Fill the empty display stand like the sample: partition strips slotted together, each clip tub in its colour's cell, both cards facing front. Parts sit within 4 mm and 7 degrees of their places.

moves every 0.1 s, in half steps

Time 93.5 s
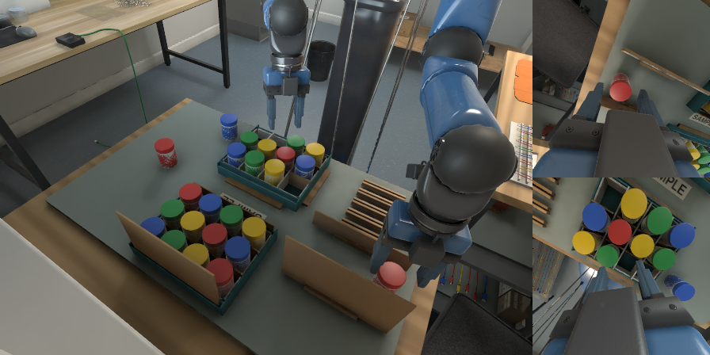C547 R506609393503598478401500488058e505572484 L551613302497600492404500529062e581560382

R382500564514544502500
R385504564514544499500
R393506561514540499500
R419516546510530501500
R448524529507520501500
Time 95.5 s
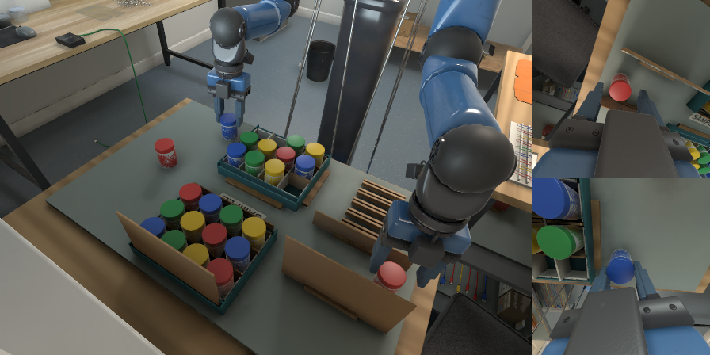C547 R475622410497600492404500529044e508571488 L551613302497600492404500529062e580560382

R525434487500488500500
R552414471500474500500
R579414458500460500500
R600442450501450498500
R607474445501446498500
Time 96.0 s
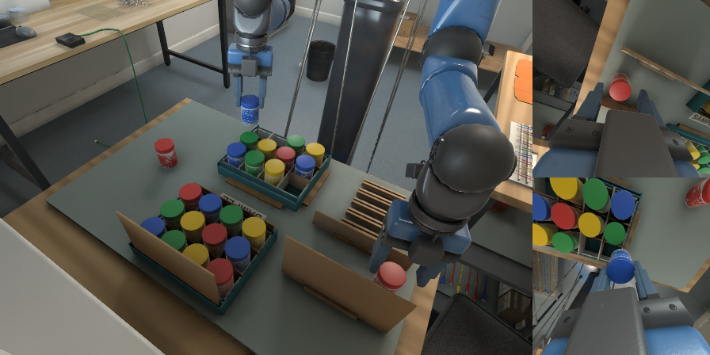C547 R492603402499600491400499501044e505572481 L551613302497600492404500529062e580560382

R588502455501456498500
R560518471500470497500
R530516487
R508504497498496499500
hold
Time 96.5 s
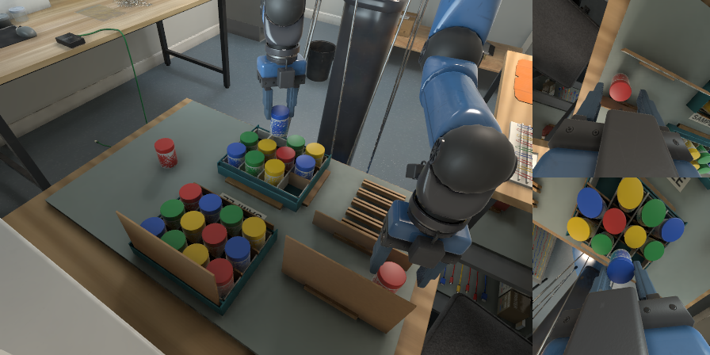C547 R506605395502600492403500477044e505571476 L551613302497600492404500529062e581560382

hold
R500522500 L500512500
R498544499 L500524500
R498552499 L500528500
R500550500 L500528500
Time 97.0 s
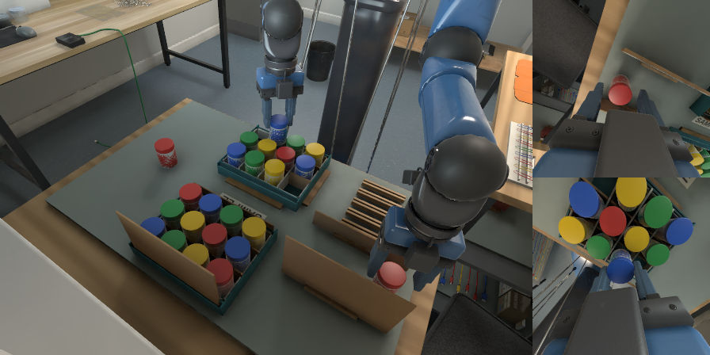C547 R505612395502600492403500477044e505572478 L551618302497600492404500529062e581560382

R500550503 L499526502
R500544503500500500510 L500520503500500500478
R500526500500500500507 L502510501
hold
L500500500
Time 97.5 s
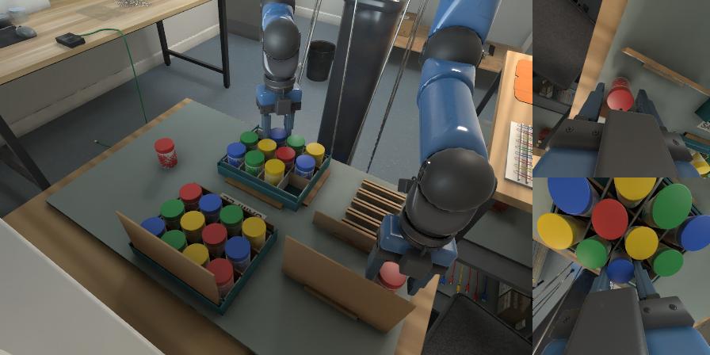C547 R506621395502600492403500477049e505572479 L551622302497600492404500529051e581560382

hold
hold
R500494500 L499496502
R500466500 L495474506500498500496
R494440498500502500505 L488452516500494500500
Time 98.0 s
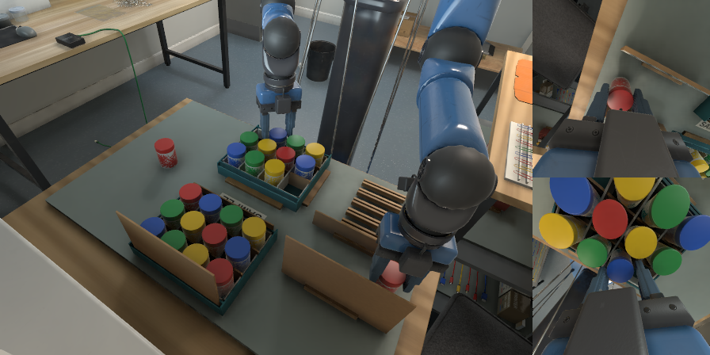C547 R505620395502600492403500477051e505572479 L551621303497600492404500529044e580560382

R463434494500514500500 L472444544500486500500
R427444489500526500510 L452448573500480500500
R398468483500534500500 L443456586500478500500
R381490481500540500506 L439464590500476500500
R375500478502542501500 L438476592500474500500
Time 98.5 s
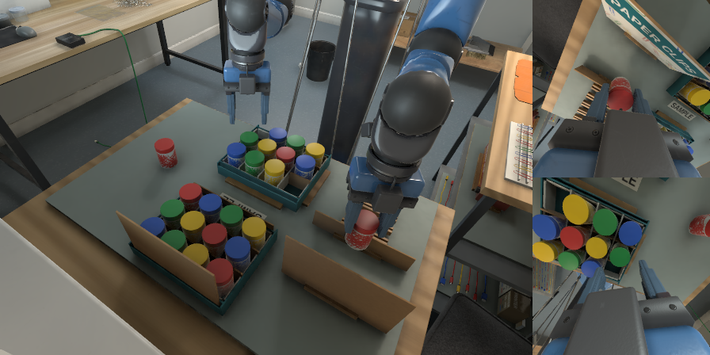C547 R484607391500600491400501502062e502571471 L538607321499600491401500511044e579565394

R377502477500542503500 L438484595503474500500
R377504477500544503500 L438488595503474500500
R377504480499544502500 L439490593502474501500
R380506479499540502500 L441490589500474500500
R390510480500538503500 L445492584500476500500
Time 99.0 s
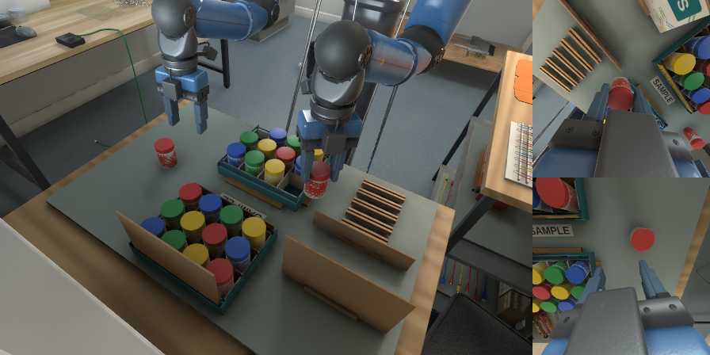C547 R451608385497600492409500541062e491567457 L521603347502600491401500486044e576567405

R424524486502526501500 L457502564502482501500
R460534494500514500500 L473512540502490501500
R487524497499506502500 L488510519502494501500
R498506499
hold
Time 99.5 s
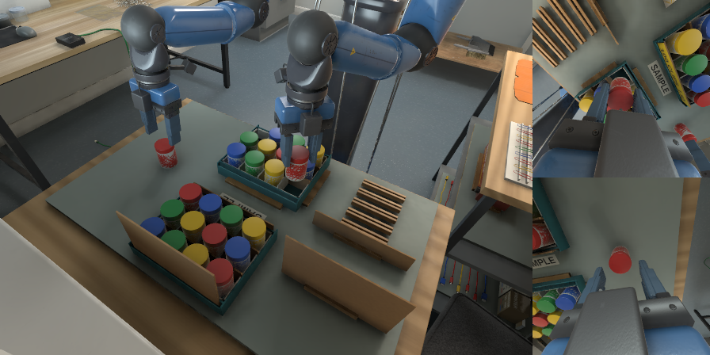C547 R439613383495600493415500553062e486565453 L515605357502600492403500476044e575568408

hold
R501512498 L499522502
R503524500 L499544502498502499500
R502530501 L500550500
R500530500 L500548500
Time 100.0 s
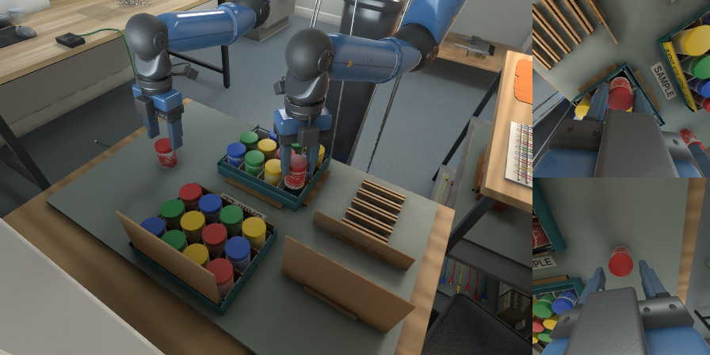C547 R440618383495600493415500553062e487565454 L515612357502600491403500477044e576568409

R500526500 L502548501
R502520501500500500479 L502544501502500501510
R502512501 L500526500502500501508
hold
L500500500
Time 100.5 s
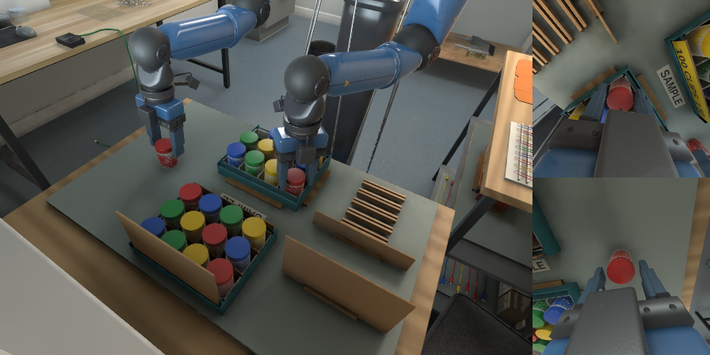C547 R440622383495600493415500553062e487566454 L515621357502600492403500477054e577568410

hold
hold
R502494501 L500494500
R510472504500496500500 L500464500
R526448507499488502496 L507434495498502499506
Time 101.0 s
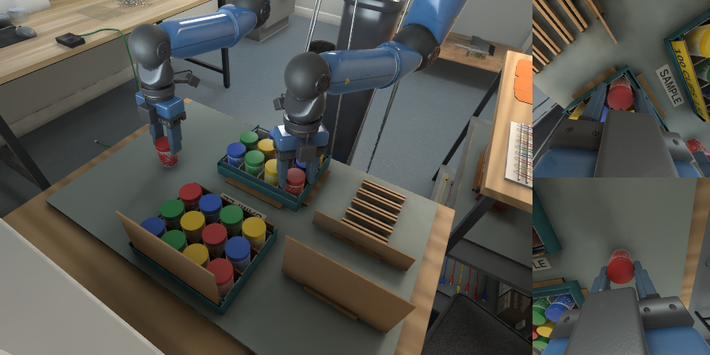C547 R441620383495600493414500552044e487566454 L515618357502600492403500477052e577568409

R561444519499474502500 L539436468494512498500
R594452532499462502500 L574458440490522499511
R610456535497456500500 L597482423490528499500
R614456537497454500500 L605498417487532499500
R613460538499454502500 L605506414486532498500
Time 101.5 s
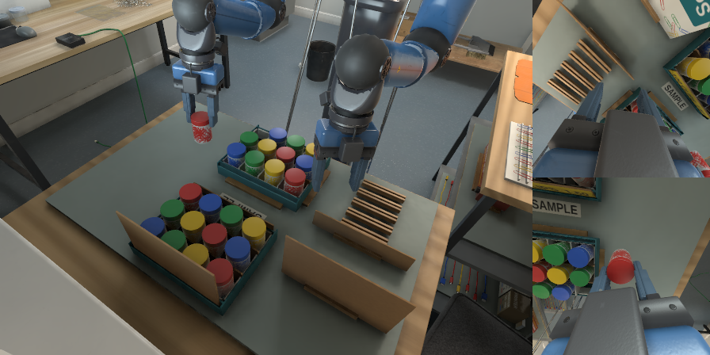C547 R465606391497599489402499520044e498570467 L534608341500599483400499498063e584570410

R612466537499454502500 L602508414486532498500
R609480537500454500500 L601508416486532501500
R603496534501456498500 L594506420487530502500
R580512527505468497500 L577504437489524501500
R549524519508480497500 L552502455492516501500
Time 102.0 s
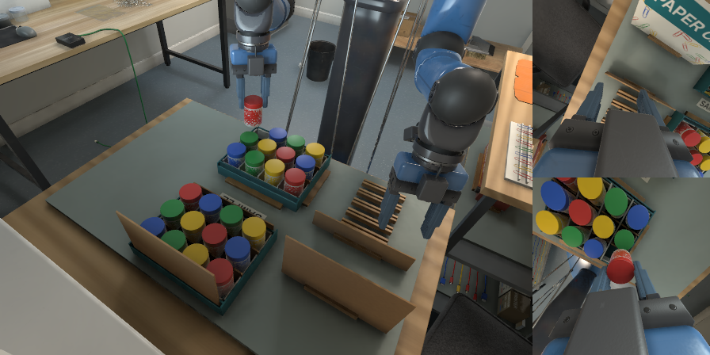C547 R492602400500599489402498481044e505572481 L560610320492596473403500526063e591570409

R523518510 L525502477496508499500
hold
L498500499
L500500500500500500500
R500500500
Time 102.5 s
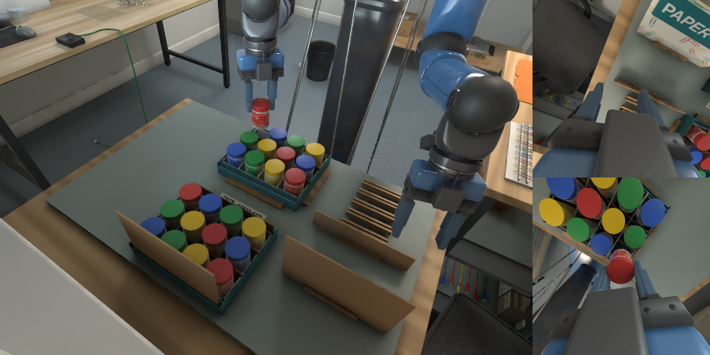C547 R495605402502600491403500477044e505572482 L563610317492596472404500529063e591570408

R501504498
R501522498502498501500
R500542500
R500550500
R499550502
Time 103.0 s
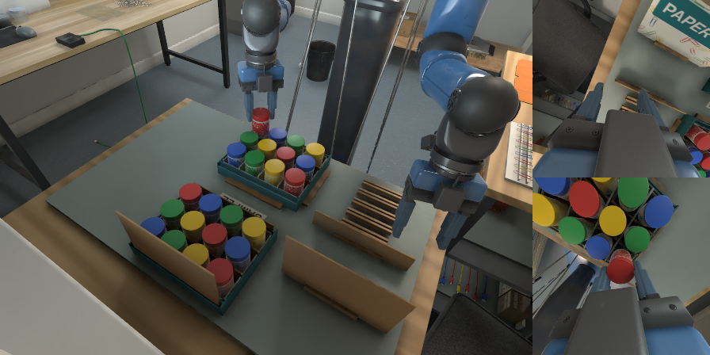C547 R495612401502600492403500476044e505572483 L564610317492596472404500529063e591570408

R500548503
R502544501500500500510
R500526500500500500508
R500508500
hold
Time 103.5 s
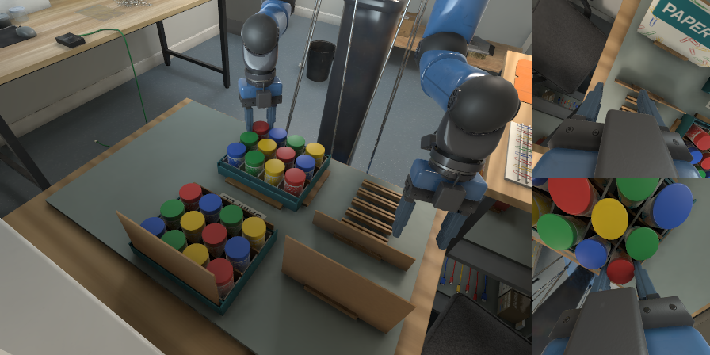C547 R495621402502600492403500476044e505572485 L564610317492596472404500529063e591570408

hold
hold
hold
hold
R500494500 L500494500
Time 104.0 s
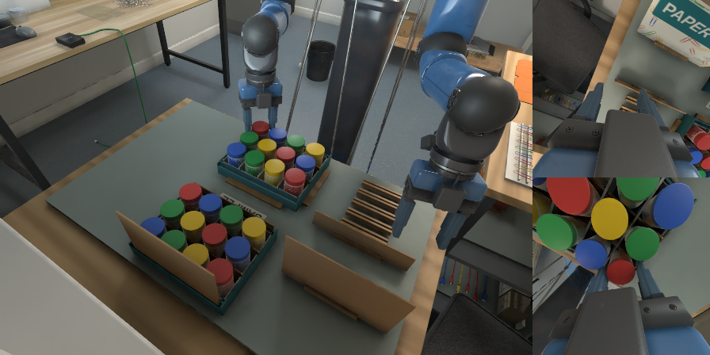C547 R495622402502600492403500476052e505572485 L564610317492596472404500529063e591570408

R500480500e500482500 L500480500e500482500
R500464500e502464501 L500464500e502464501
R500456500e502456501 L500456500e500456500
R500456500e500458500 L500456503e500458500
R500462500e502458501 L499460502e502460501
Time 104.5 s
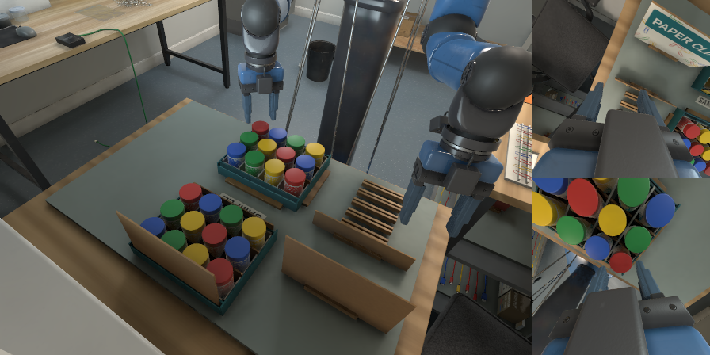C547 R495611401502600492403500476052e505563485 L564600317492596472404500529063e591562408

R500476500e500470503 L500476500e500470503
hold
hold
hold
hold
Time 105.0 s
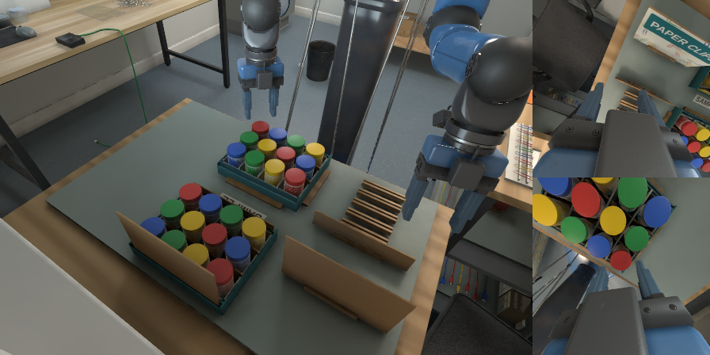C547 R495609401502600492403500476052e505559485 L564598317492596472404500529063e591558408

R475498502497512500503 L493504502503518500490
R444500504494524498507 L486510507504538498476
R417502504491534498500 L482516508507552495500
R398502504492542501511 L479520511508562494461
R390502504492548501500 L479520511509568492500
